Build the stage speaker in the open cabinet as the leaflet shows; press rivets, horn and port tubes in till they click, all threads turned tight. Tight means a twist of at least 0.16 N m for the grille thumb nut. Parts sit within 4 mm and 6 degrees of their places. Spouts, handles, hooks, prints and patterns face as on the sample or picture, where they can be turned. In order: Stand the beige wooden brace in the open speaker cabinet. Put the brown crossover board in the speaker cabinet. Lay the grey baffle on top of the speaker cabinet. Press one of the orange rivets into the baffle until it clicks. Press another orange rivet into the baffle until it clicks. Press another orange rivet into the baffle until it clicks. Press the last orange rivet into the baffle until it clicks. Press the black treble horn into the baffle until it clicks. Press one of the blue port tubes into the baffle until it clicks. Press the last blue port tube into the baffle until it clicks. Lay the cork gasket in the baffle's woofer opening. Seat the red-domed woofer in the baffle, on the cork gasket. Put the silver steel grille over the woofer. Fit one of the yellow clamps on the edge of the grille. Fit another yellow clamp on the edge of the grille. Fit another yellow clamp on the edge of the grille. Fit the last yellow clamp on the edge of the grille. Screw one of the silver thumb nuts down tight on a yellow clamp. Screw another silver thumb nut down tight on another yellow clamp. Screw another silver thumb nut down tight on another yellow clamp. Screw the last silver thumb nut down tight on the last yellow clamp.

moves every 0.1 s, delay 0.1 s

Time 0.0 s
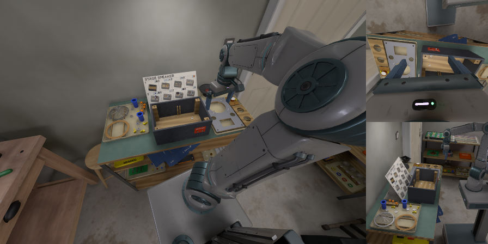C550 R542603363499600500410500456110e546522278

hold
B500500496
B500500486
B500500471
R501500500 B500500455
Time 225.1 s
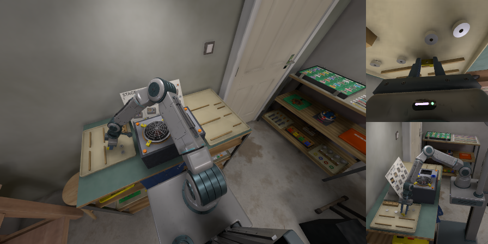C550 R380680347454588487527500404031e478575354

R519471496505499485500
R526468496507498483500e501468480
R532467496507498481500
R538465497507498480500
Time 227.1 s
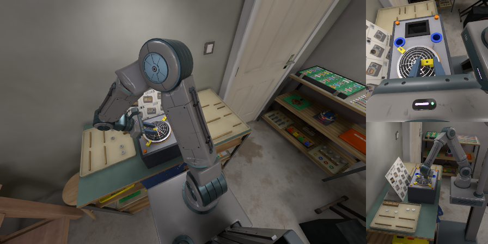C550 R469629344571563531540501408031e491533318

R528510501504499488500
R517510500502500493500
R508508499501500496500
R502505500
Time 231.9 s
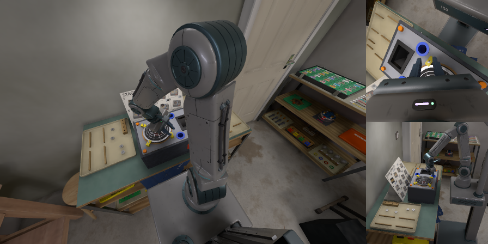C550 R484634343541591504451525416028e511522299

R499501500503515514500
R499501500502514514500
R499502500502514513500
R500503500502515513500
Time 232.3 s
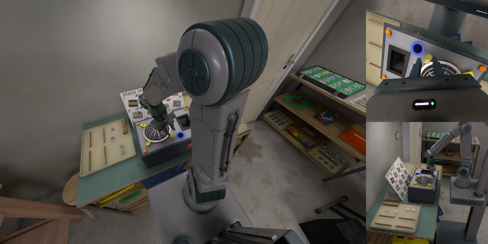C550 R484634344523597500431516429028e514520292

R500503500502515514500
R501504501502514514500
R501505501501511511500
R500506500501509508500
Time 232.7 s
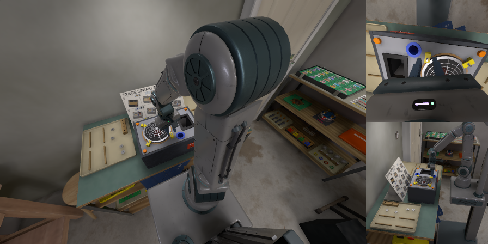C550 R484636344505600499417504444028e516520288

R500506501500505505500
R500505500500503503500
R500503500
hold
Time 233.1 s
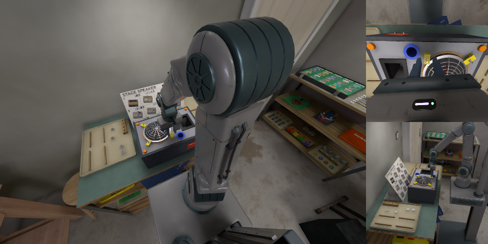C550 R484638344500600499414499449028e516520288

hold
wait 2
R500506500500499500500
R500512499501499500500
R500514499
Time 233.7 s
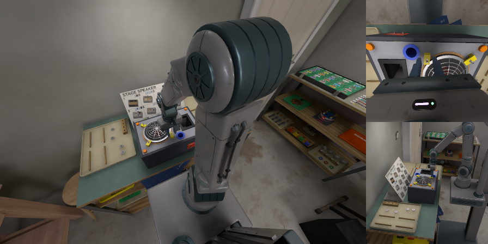C550 R484640344500600500414500448028e516520290

R500511500500499500493
R500506501500494500500
R501502501500488500500
R501500500500484500500
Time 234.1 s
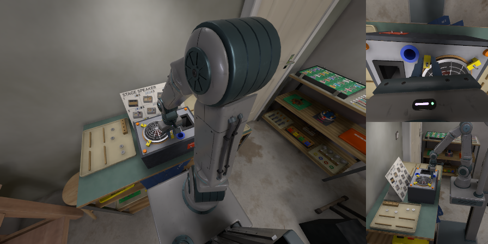C550 R484643344500600500419500442021e516520293

R501500500500484500500
R501500501500484500500
R501500501500484500500
R501500501500484500500
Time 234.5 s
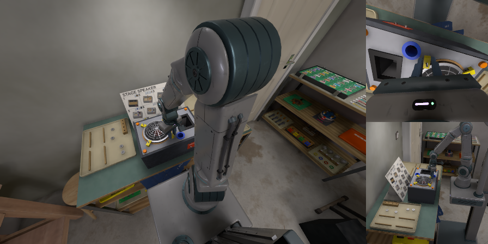C550 R485643344500600500434500425021e516520293

R500500501500485500500
R500500501500485500500
R501500501500484500500
R501500501500484500500
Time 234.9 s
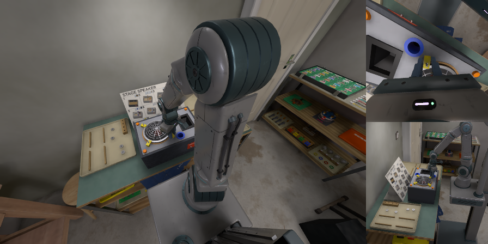C550 R485643345500600500453500412021e516520293

R501500501500485500500
R500500500500491500500
hold
hold
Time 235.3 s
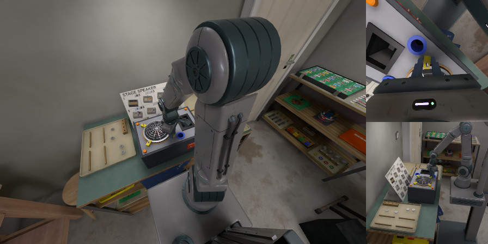C550 R485643345500600500465500406021e516520293

R500499500500500500492
hold
hold
hold
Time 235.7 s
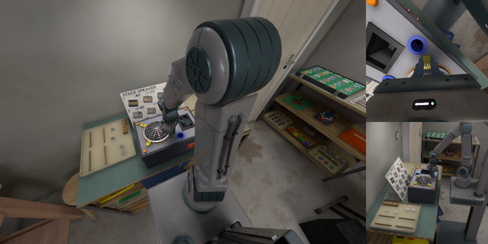C550 R485643345500600500465500406017e516520293

R500500500500500500509
hold
hold
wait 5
R500497500
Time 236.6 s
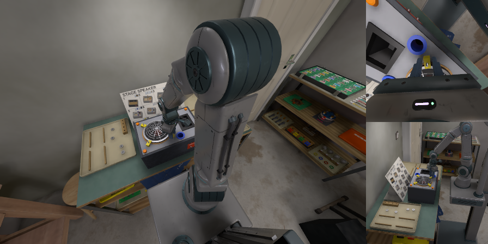C550 R485643345500600500465500406026e516520293

R500493500
R496487500500499500500
R489482500500498500509
R477478499499495501500
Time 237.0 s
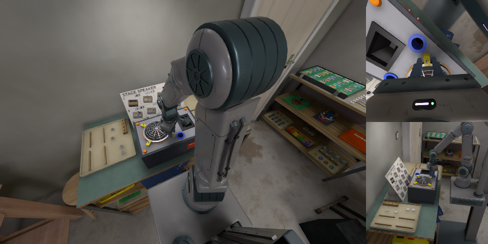C550 R483638345500600500467500406035e516520289

R466477499499493501500
R456481498499490501500
R448487498500489501500
R444495497500488501500
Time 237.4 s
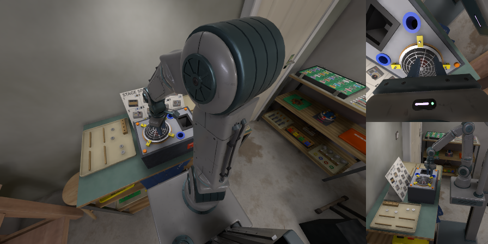C550 R466631344499600499479499402035e514520291

R443503496500488501500e488508536
R444511495499488501500
R445517495500488502500
R447523494500488502500
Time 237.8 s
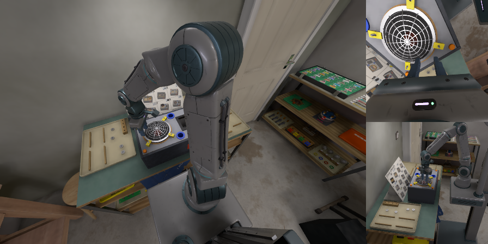C550 R443634341498600498496498400035e507524306

R450528494501488501500
R453533496501489501500
R455537496501490501500
R458540496500491500500
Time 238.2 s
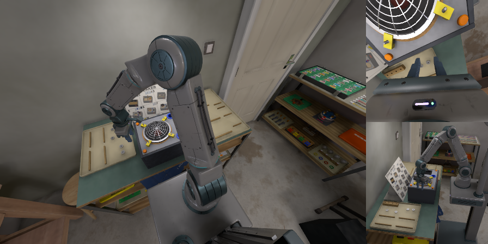C550 R424647339497600499512499401035e493534321

R461542497501492500500
R465545498501492499500
R469546499501493499500
R474544500501494499500
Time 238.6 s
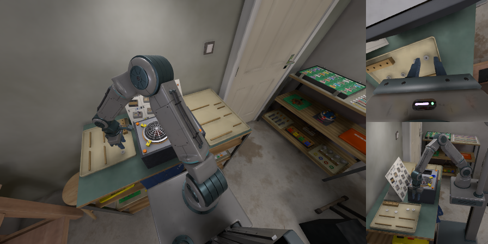C550 R409665337499600499522499403035e475548329

R480539502501496499500
R487528501
R493517501500499500500
R497507501
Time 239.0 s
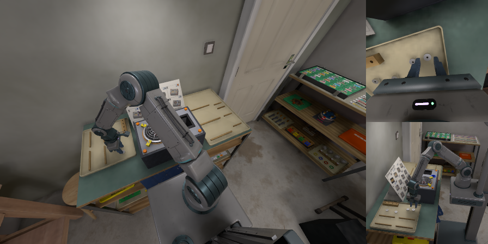C550 R403677337500600499526499404035e466558332

hold
hold
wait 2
R500506499501499500500
R500511498
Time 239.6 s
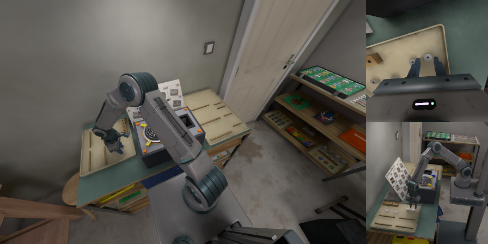C550 R402678338500600499527499404035e465559332

R500514497
R500513499
R501510500
R500506500
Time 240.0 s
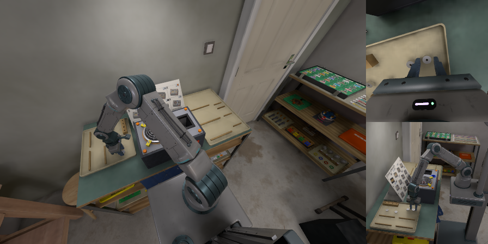C550 R402683337500600500527500404035e463561332

hold
R500501500
R501500501500500500493
hold
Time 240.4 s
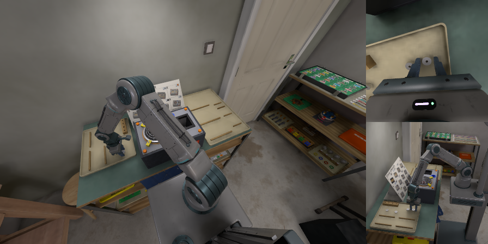C550 R402684337500600500527500404035e463562332

R500500500500500500493
hold
R500500500500500500493
hold
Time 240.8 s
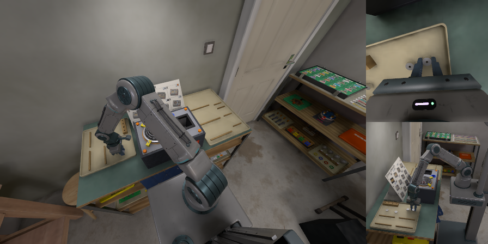C550 R402684337500600500527500404023e463562332

R500500500500500500493
R500500500500500500504
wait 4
R500497500
R501492500
R504482500501497500500
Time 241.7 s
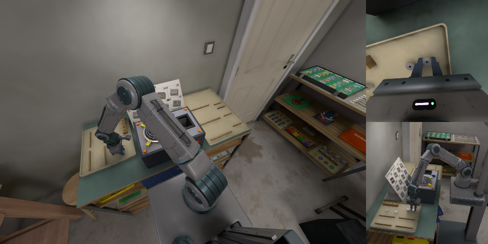C550 R402684337500600500527500404022e463561332

R509472500501494500500
R515461500502489500500
R521454500502485499500
R526451501502481498500
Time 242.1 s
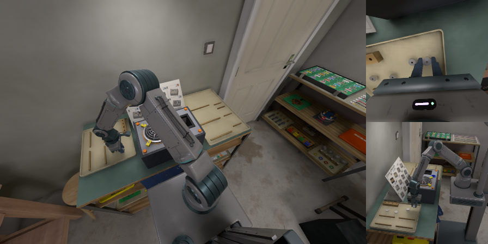C550 R407671337500600503538502407022e472550329

R531451501502480498500
R534453501502480498500
R536456500501480498500e544470485
R539460501501480498500e544473484
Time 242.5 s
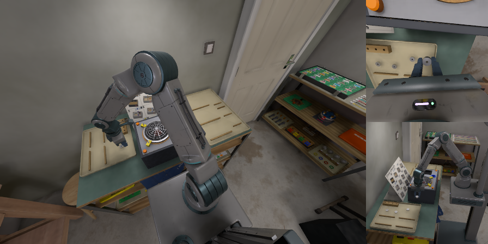C550 R419652338501600506562504422022e489537323

R541464502500480498500e543475479
R543468501499480498500
R544472501499479497500
R546477502499479498500
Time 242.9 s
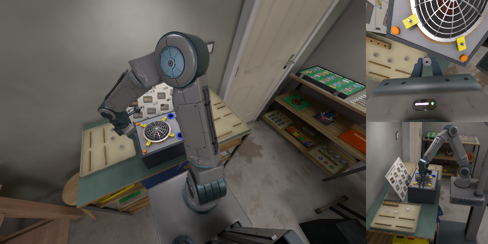C550 R436637339501600507582503443022e507527313

R547481502498480498500
R547486502498480498500
R547490502497479498500
R546495502497479499500
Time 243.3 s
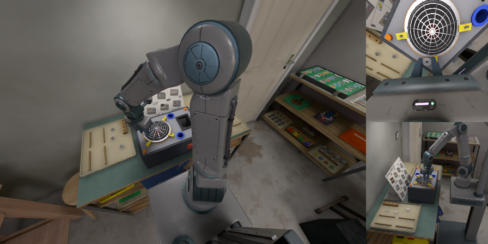C550 R455630340502600506595500469022e516521296

R545498503497479500500
R543501503498479500500
R541503503498480500500
R535507503498482500500
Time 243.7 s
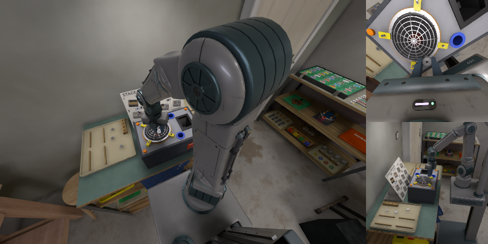C550 R473630341501600502600500497022e513519281

R528510502498486500500
R518511502499491499500
R510510501499495500500
hold
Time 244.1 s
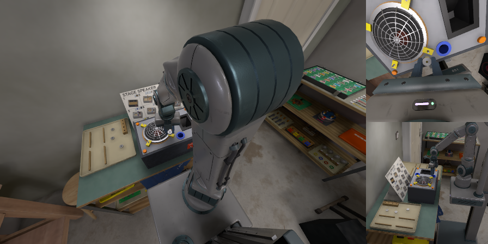C550 R483634342501600500599499514022e514519282

R501502500500499500500
hold
hold
hold
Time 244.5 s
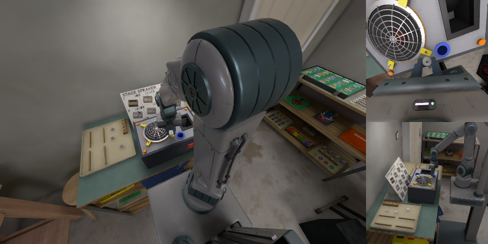C550 R484635342500600500599499515022e515519283

hold
hold
hold
Re496500498
hold
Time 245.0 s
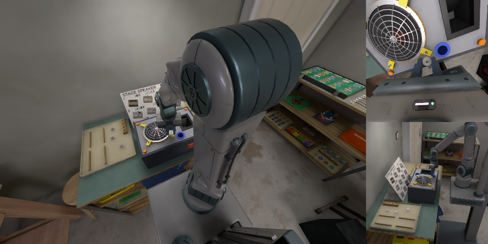C550 R484635342500600500599500516022e514519282

Re493501496
hold
Re490501495
hold
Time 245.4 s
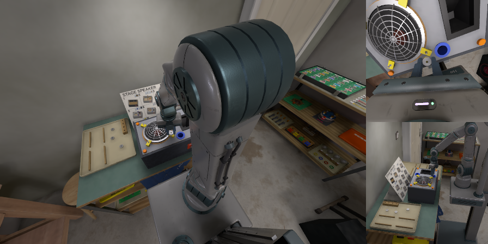C550 R484635342500600500599500516022e512520281

R500500501500498500500
R500501502500495500500
R500502504501491501500
R499502505501488501500
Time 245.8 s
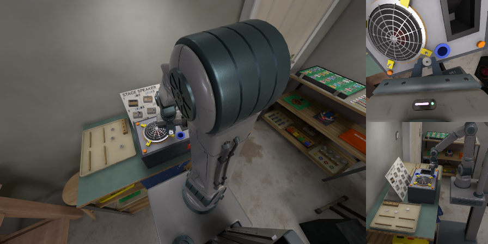C550 R484635343500600501598500522022e512520282

R499502505501489501500
R499502504500491501500
R500502503500493500500
R499502502500494500500
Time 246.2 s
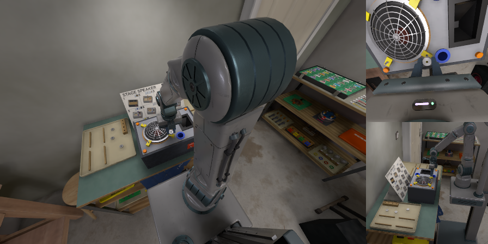C550 R483636345499600501594501535022e516519286

R499501503501494500500e511500508
R499500503501494501500
R501500503501495501500
R500502500
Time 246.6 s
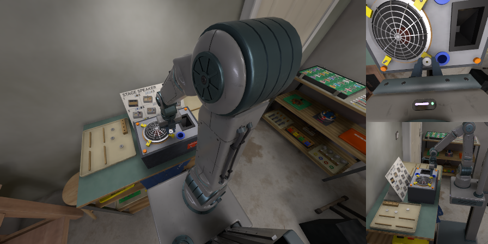C550 R483636346498600502591501542022e519520288

R500503500
R500504500
R500504500
R500506500
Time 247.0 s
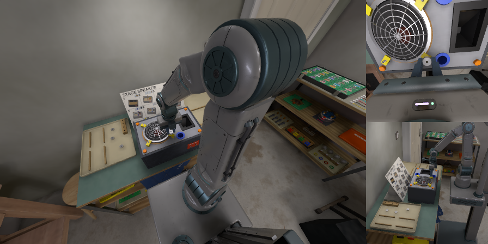C550 R483638346498600502590501543022e523520291

R500506500
R500505500
R500503500499508500500e507502509
R500502500499529500500
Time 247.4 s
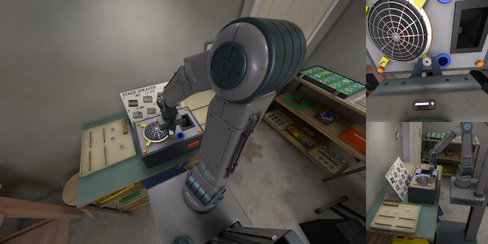C550 R483640346498600502592501540022e525521296

R500502500499549501500
R500502500499558501500
R499502500499559501500
R499502500499560502500
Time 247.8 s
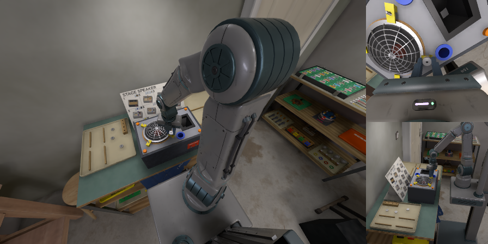C550 R483640346499600502595501468022e521520293

R499502500499560502500
R499502500499560503500
R499502500499559503500
R499502500499559503500
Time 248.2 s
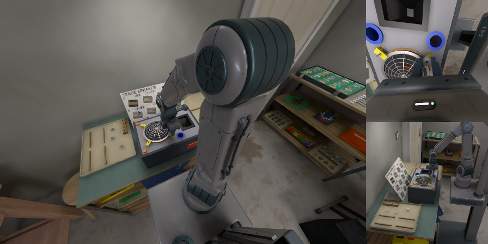C550 R483640346499600501541501409022e519520292

R499501500499560502500
R499501500499560502500
R499501500499560502500
R499501501499559502500
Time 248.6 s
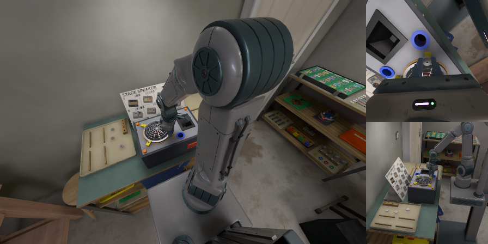C550 R483640345499600501460501409022e518520291

R499501501499559502500
R499501501499559503500
R499501501499559503500
R499501501499559503500
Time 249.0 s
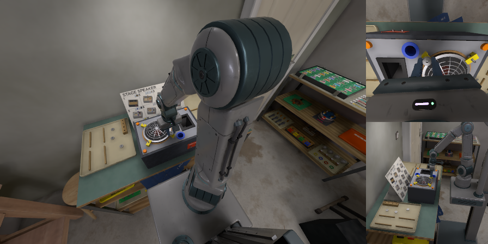C550 R484640346499600502405500468022e518520291

R499501501499559503500
R499501501499560503500
R499501501500560504500
R499501501500559504500
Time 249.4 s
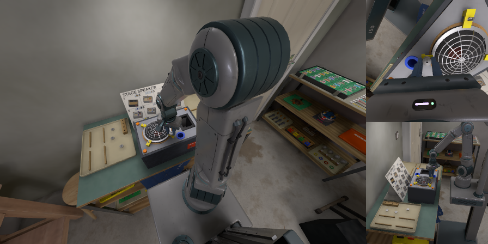C550 R483640345500600501412499548022e517520291

R499501501500559503500
R500501501500559503500
R500501501500559503500
R500501501500559502500
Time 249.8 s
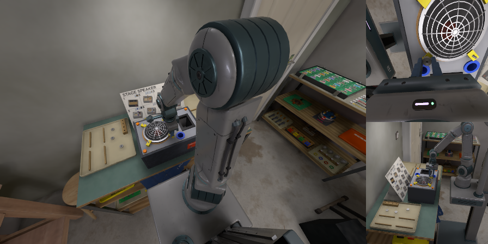C550 R483640346498600501476499597022e517520291

R500501501500559502500
R500501501500559501500
R500501501500552501500
R500501500500534501500
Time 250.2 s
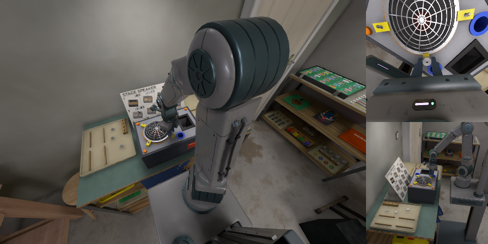C550 R483640346499600502553499585022e517520291

R500501500500518501500
R500501500500511501500
R500501500500510501500
R500501500500510501500
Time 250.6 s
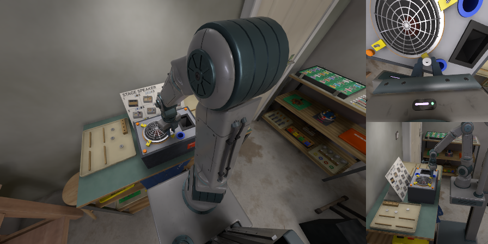C550 R483640346499600502570499571022e517520290

R500501500500510501500
R500501500500510501500
R500501500500508501500
R500501500500505501500e496500497
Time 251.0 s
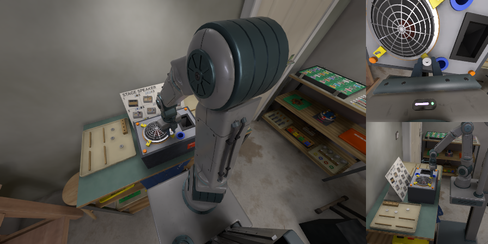C550 R483640346499600502579499561022e517520290

hold
hold
hold
hold
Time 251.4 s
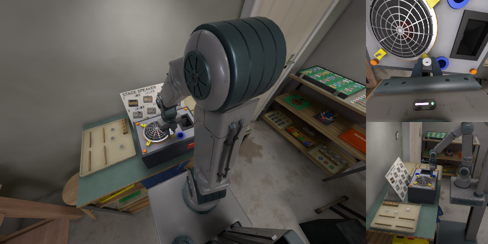C550 R483640346499600502580500559022e516520290

R500500500500478501510
R500500500500455500507
R500500500500443500500
R500500500500443500500
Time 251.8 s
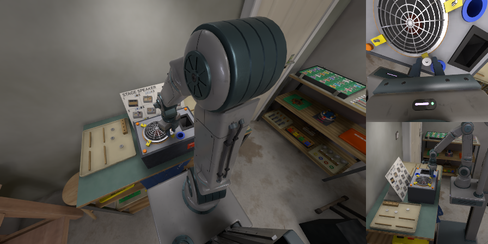C550 R483640346498600501543499590029e516520290

R500500500500443500500
R500500500501443499500
R500500500501443499500
R500500500501443499500
